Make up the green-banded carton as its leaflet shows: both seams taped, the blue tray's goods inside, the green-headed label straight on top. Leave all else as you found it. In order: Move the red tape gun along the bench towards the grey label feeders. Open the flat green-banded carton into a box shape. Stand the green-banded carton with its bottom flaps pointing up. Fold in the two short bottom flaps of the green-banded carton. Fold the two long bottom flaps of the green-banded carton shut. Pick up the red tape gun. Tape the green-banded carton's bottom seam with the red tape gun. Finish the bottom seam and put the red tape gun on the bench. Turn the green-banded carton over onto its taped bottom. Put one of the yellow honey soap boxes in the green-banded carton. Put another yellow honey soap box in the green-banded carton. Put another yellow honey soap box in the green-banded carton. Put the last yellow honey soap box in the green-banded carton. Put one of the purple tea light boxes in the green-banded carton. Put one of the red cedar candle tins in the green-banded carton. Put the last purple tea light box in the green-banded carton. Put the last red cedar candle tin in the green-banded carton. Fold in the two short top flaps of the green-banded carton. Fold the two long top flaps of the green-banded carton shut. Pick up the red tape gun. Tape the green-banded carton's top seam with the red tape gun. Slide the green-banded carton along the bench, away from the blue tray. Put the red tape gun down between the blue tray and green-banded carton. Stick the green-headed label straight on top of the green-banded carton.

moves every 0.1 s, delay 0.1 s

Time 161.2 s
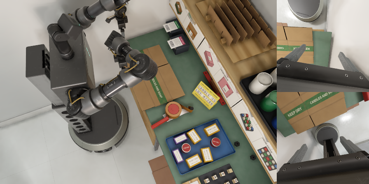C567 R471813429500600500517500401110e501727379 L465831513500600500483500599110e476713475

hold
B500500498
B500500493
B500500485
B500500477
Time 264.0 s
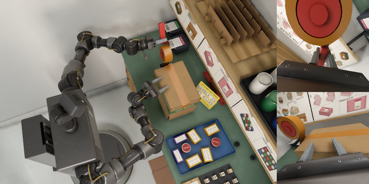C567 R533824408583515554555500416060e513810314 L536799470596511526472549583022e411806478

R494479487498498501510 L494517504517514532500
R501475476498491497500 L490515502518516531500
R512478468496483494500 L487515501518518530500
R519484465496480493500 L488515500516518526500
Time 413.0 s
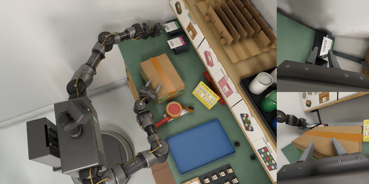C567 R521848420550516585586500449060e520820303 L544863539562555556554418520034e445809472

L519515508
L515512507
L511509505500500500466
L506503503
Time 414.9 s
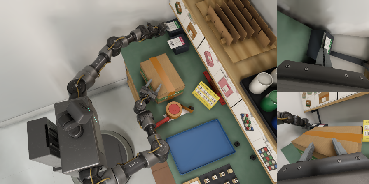C567 R522848420550516585586500449060e520820303 L549862540564552557551416519000e450811469

L476478490504500490500
L471474487504501488500
R502509500497500501500 L470470481504503487500
R501509499 L474467473504507487500
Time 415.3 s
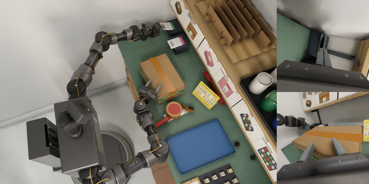C567 R521848420550516585586500449060e520820303 L538853536570541559540410515000e428808477

L483469465503512488500
L494473456502518490500
L503477449501522492500
L509480443501525493500
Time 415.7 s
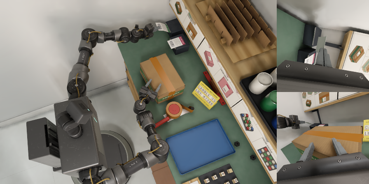C567 R521848420550517585586500449060e520820303 L532841520585527544527404505000e412806480

L510482441501527493500
L510484443500527494500
L510487444500528496500
L510489445500528497500
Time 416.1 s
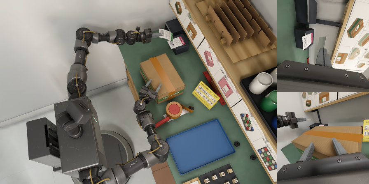C567 R521848420550517585586500449060e520820303 L534835501596520518521402498000e407805480

L510492446500528498500e504496501
L510494447500528499500
L509494448500528500500
L508495448500528501500
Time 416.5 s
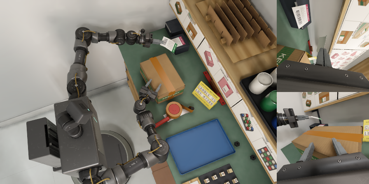C567 R521848420550517585586500449060e520820303 L536831481597518483517402491000e409804480

L507495449499528500500
L507495449499528500500
L506495450500528500500
L506495450500528500500
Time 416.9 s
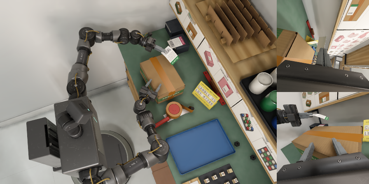C567 R521848420550517585586500449060e520820303 L538829461585518450513402486000e417804479

L505496454500526500500
L504497470500517500500
L502499486500508501500
hold
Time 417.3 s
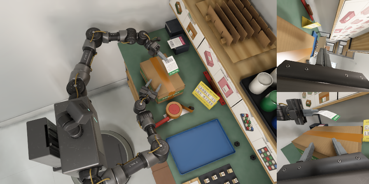C567 R522848420550516585586500449060e520820303 L539827446568518429508402483000e426804478

hold
hold
hold
L500513504500500499500
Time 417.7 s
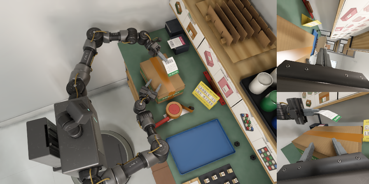C567 R521848420550517585586500449060e520820303 L539827446567519428509402483000e426804478

L499525506
L499532507501500500500
L500528505502500501500
L499523504505500503500
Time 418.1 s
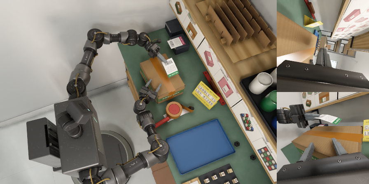C567 R521848420550517585586500449060e520820303 L538835448567519428508402482000e427807478

L499520504509500505500e503490500
L499517505513500507500e504482500
L499517505515500508500
L499516505515500508500
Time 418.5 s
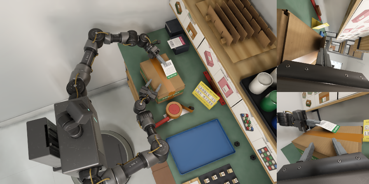C567 R521848420550516585586500449060e520820303 L537842449566531431513406470000e428802478

L499515505513500507512
L500509504508500504500
L500503502504500502500
hold
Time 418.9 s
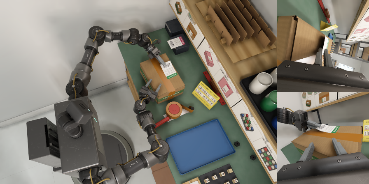C567 R522848419550517585586500449060e520820303 L537846450563545437519412457012e429799477

hold
hold
hold
hold
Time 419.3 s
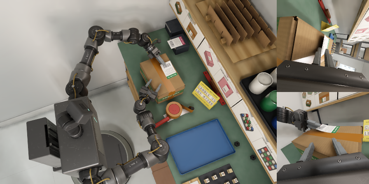C567 R521848420550517585586500449060e520820303 L537846450563546437520413456012e429798477

hold
L498500507
L495499513
L492498520
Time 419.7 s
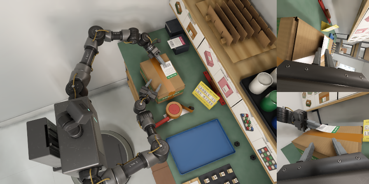C567 R522848420550517585586500449060e520820303 L536846452563546437520413456012e429798477

L492497519500500501488
L496492511503500502500
L503487497506500504500
L512489480510500505500
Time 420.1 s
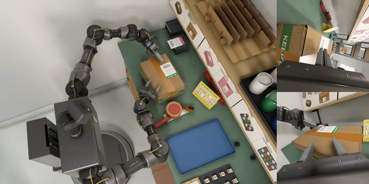C567 R521848420550517585586500449060e520820303 L534842456562551440522415452000e428796478

L519495466511500506500
L523502457510500505500
L525507454508500505500
L522513459506500503500e527495492
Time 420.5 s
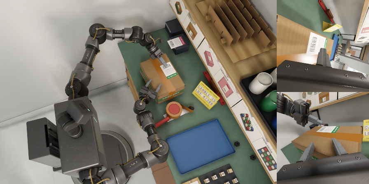C567 R521848420550517585586500449060e520820303 L541842441559561446527423442000e436791475

L518517466504500502500e523498493
L511518478
L505516491
L498511507
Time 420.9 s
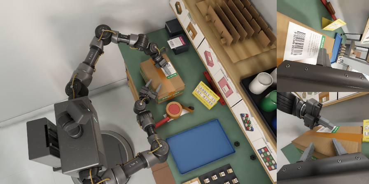C567 R522848420550516585586500449060e520820303 L545848431558564449528426439000e442791473

L492505519
L487505530
L485505535
L484505536
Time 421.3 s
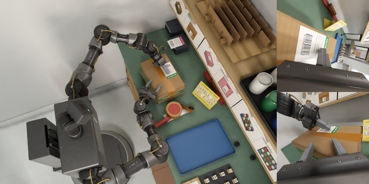C567 R521848419550517585586500449060e520820303 L542848440558563448527425440000e438792474

L483505536
L484505535
R501508501 L485504532
R501503501 L488498527500499501500
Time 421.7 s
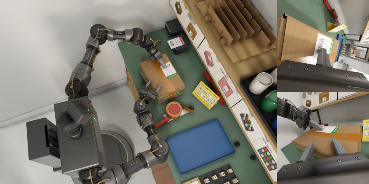C567 R521848419550517585586500449060e520820303 L536848451558563448527425440000e433793476

R501496501497500501540 L490491523499500500540
R501488499498500501540 L491480520497500499540
R499480496499500501540 L491471518497500498540
R498475493500500500540e506490493 L491467517496500498540
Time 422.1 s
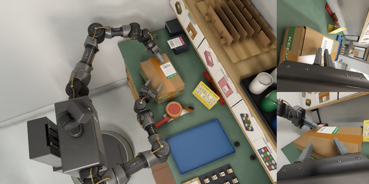C567 R522844419550519585586500449084e521820301 L533842459559561446527423442023e429791477

R497473492e506489494 L491469516496500498540
R498473492e506490493 L492473515497500499540
R497474492e505494493 L493475514497500499540
R496473492e505496492 L494475513497500498540
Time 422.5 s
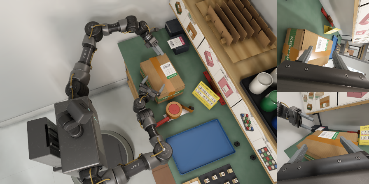C567 R520833416550519585586500449109e524816299 L530830465560557444525420446088e427788477

R497472491e504498493 L493476513497500498529
R497472492e503498495 L493475513497500498500
R497474492e503497496 L493477513
R498483495e501500498 L496485508
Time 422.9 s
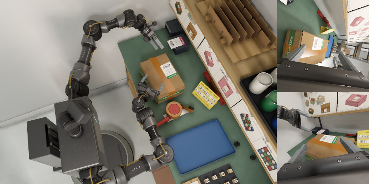C567 R519824413550519585586500449109e525815296 L528822470561553442523417449110e426785477

Re500502499 L499493503
L500499500499500500500
hold
R500500500
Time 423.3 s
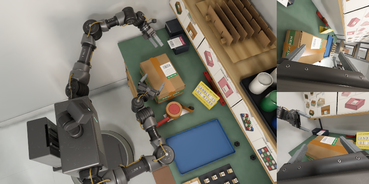C567 R519822413550519585586500449109e525816296 L528820471561553441523417450110e426784477

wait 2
R500500499
hold
R499501500 L499499499
hold
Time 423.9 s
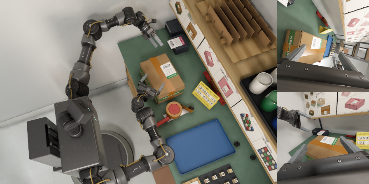C567 R519822413550519585586500449109e525816296 L528820470561553441523417450110e426784477

hold
hold
hold
hold
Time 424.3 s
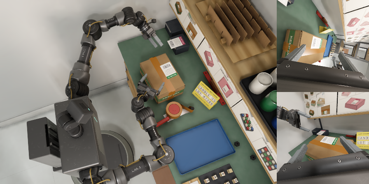C567 R519822413550519585586500449109e525816296 L528820470561553441523417450110e426784477

hold
hold
hold
hold
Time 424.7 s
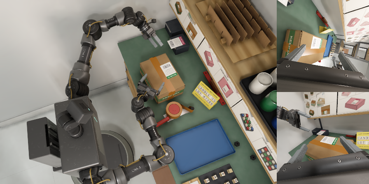C567 R519822413550519585586500449109e525816296 L528820470561553441523417450110e426784477

done
